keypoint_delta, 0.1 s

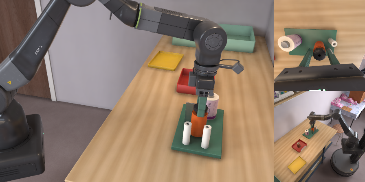R 197 472 733, 0 100 0, -17 0 -99, 55. Base. Camera 1372, 0 49 87, 100 0 0

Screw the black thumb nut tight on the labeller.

R500500500494500460507500539 B500500500
